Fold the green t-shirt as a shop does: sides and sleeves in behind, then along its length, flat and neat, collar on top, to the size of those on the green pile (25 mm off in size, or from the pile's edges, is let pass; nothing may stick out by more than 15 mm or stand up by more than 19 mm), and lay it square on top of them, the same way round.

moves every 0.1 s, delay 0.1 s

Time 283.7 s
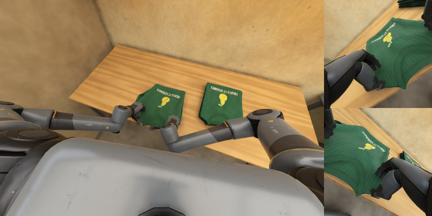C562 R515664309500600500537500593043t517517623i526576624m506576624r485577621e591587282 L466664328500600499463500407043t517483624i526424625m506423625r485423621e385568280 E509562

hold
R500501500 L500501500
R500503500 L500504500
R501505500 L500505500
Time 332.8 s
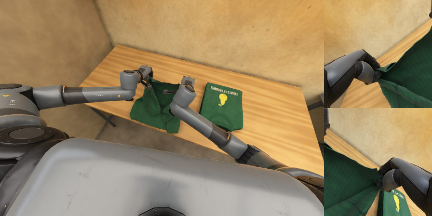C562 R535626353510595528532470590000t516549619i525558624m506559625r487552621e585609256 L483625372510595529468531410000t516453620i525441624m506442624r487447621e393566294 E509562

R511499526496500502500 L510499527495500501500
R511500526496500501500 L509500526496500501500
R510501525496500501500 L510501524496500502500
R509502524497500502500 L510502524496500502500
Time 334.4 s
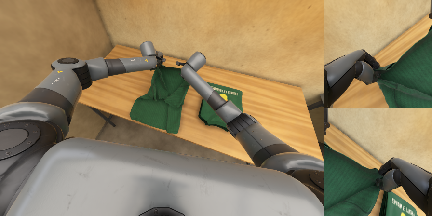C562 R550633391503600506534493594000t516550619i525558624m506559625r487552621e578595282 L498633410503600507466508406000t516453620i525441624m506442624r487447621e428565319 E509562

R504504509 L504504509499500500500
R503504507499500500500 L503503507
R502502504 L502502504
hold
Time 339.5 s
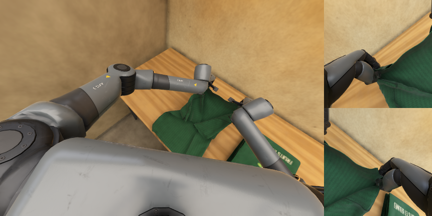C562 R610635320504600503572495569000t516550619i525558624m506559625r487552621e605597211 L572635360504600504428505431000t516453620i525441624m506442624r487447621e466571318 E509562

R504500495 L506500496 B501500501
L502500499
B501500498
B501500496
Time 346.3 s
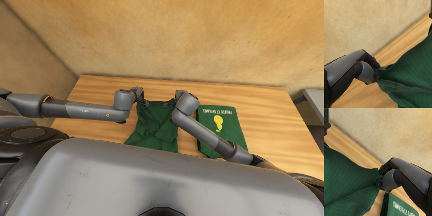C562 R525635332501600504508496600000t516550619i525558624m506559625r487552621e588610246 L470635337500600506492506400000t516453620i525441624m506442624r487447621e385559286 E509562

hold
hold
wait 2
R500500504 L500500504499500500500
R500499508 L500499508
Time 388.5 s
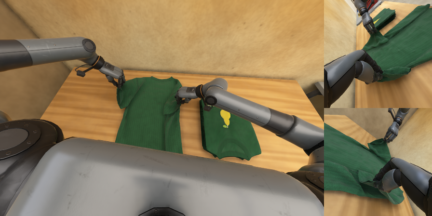C562 R528632333484598507409483537000t515539624i524550625m506550625r487548621e619575259 L440619351492600500400492499000t516461624i524449625m506450625r487452621e384531283 E509562

hold
hold
hold
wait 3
R495494505499503498500
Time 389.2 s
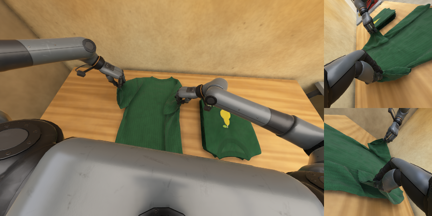C562 R528632333484598507409483537000t515539624i524550625m506550625r487548621e619575259 L440619351492600500400492499000t516461624i524449625m506450625r487452621e384531283 E509562

R489488511498505497500
R487486513498506496500
R487488513498506496500
R486490512498506496500
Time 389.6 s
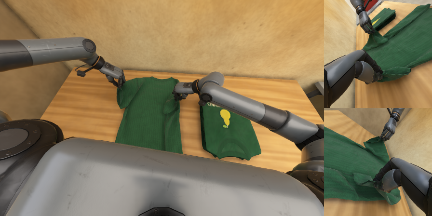C562 R523628337489599505411488544000t515539624i524550625m506550625r487548621e616576263 L441619351492600500400492499000t516461624i524449625m506450625r487452621e384531283 E509562

R486492511498506496500
R486494511498506496500
R485495512499506496500
R485496512499506496500
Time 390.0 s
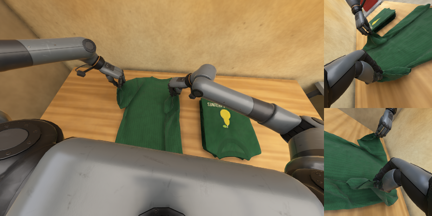C562 R517625342495600502415495552000t515539624i524550625m506550625r487548621e610578271 L440619351491600500400491499000t516461624i524449625m506450625r487452621e384531283 E509562

R485498512498506496500
R483500512497506496500
R482502512497507496500
R481504512497508496500
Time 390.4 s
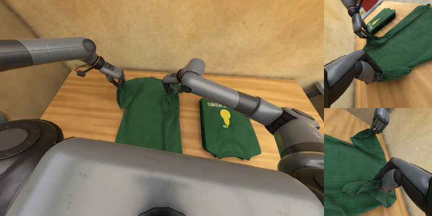C562 R510624348501600498420502560000t515540624i524550625m506550625r487548621e602580279 L440619351491600500400491499000t516461624i524449625m506450625r487452621e384531283 E509562

R480506513496508496500
R480508513496508496500
R480509512497507496500
R480510512497507496500
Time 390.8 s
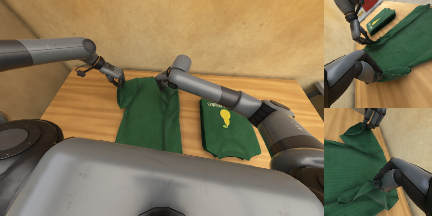C562 R502627353507599492429511569000t515540624i524550625m506550625r487548621e591581287 L441619351491600500400491499000t516461624i524449625m506450625r487452621e384531283 E509562

R481510511497508496500
R483510509497508496500
R485510508497507496500
R487510507497506497500
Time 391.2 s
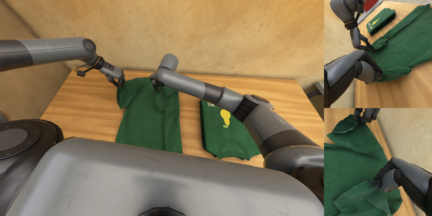C562 R494632357512598485438519576000t516540623i524550625m506550625r487548621e579582293 L441619351491600500400491499000t516461624i524449625m506450625r487452621e384531283 E509562

R488509506498505498500
R489510505498504498500
R489511505497504498500
R490512505497504498500
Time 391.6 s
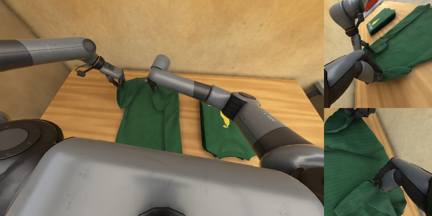C562 R489636360514597480444525579000t516540623i524550625m506550625r487548621e569582296 L440619351491600500400491499000t516461624i524449625m506450625r487452621e384531283 E509562

R491512504497504498500
R491512504498504498500
R492513503498504498500
R494513503497505498500
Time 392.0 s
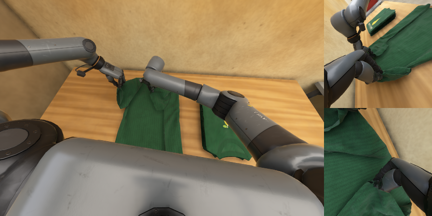C562 R485642362516595474450530581000t516540623i524550625m506550625r487548621e561581297 L441619351491600500400491499000t516461624i524449625m506450625r487452621e384531283 E509562

R495512502497504498500
R497508501499502499500
hold
hold
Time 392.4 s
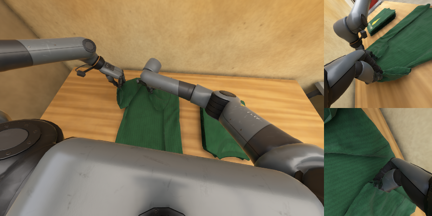C562 R483646362517594470454534582000t516540623i524550625m506550625r487548621e554581297 L441619351492600500400492499000t516461624i524449625m506450625r487452621e384531283 E509562

hold
hold
R499503500t506535481i498478489m500489493r500502500
R499505500t503516492i500496497m500501497r499509500
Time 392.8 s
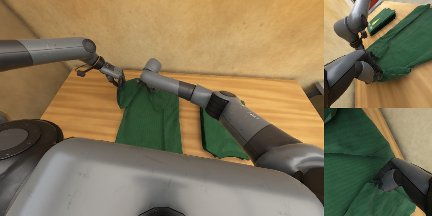C562 R483646362517594471454534582000t516540623i524550625m506550625r487548621e554581297 L440619351492600500400492499000t516461624i524449625m506450625r487452621e384531283 E509562

R499505500t501492499i501513499m500511498r498518500
R499503501t501483501i502518501m500516500r499515500
R498501501t501479501i502518499m500517500
R499500501t500487501i501510500m500511501r499507500
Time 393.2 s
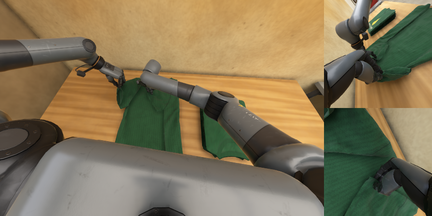C562 R482648363517594470454534582017t517531623i525565625m506563624r486564621e553582297 L441619351492600500400492499000t516461624i524449625m506450625r487452621e384531283 E509562

R499500501t500496500i500503499
R499500502m500501500
R499499502t500501500i500499500
R499499502
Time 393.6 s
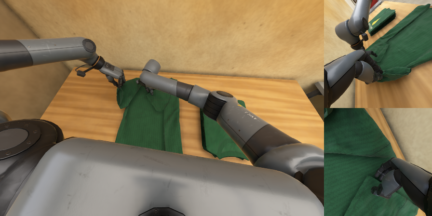C562 R482648363517594470454534582031t517523623i526570624m506571624r485570621e552581297 L441619351492600500400492499000t516461624i524449625m506450625r487452621e384531283 E509562

R498499503
R498499503
R497498504
R497498505501501501500
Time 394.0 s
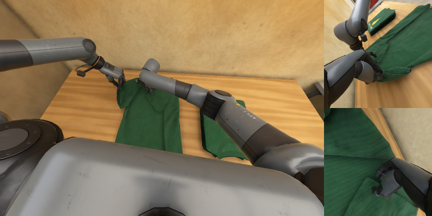C562 R481648364517594470455534582031t517523623i526570624m506571624r485570621e550581297 L441619351492600500400492499000t516461624i524449625m506450625r487452621e384531283 E509562

R496497506502501501500
R496495507502500501500
R497494506502500501500
R498493504503500501500
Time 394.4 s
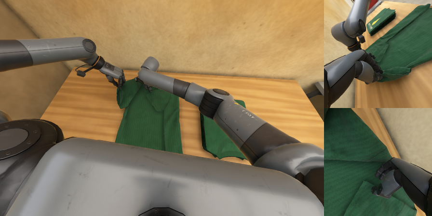C562 R479646367515595473455531583031t517523623i526570624m506571624r485570621e548579298 L441619351492600500400492499000t516461624i524449625m506450625r487452621e384531283 E509562

R500492501504500502500e511499502
R501490499504500503500
R502488499504500503500
R502486499504500503500
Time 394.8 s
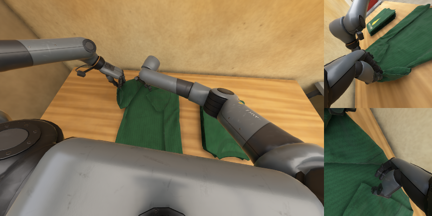C562 R479642368512597478454525585031t517523623i526570624m506571624r485570621e552579298 L441619351492600500400492499000t516461624i524449625m506450625r487452621e384531283 E509562

R502485499505500502500
R503485498505500502500
R508485496504501502500
R513485494504502502500
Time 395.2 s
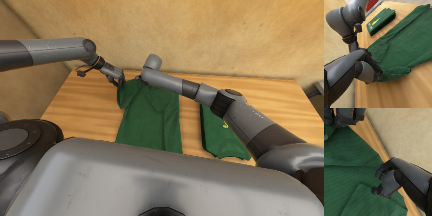C562 R480636368509599485453517587031t517523623i526570624m506571624r485570621e559580298 L441619351492600500400492499000t516461624i524449625m506450625r487452621e384531283 E509562

R521484489504503502500
R528483485503503502500
R535483482503502502500
R539484480503502502500e546503483
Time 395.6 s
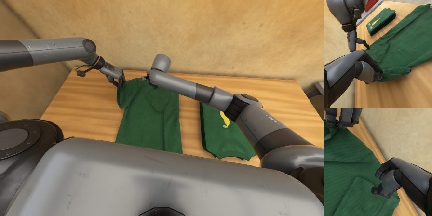C562 R490629363505600491456510589030t517523623i526570624m506571624r485570621e572583295 L441619351492600500400492499000t516461624i524449625m506450625r487452621e384531283 E509562

R541485478504503502500e546501479
R542486478503503502500
R541488478503503502500
R539490478503503501500
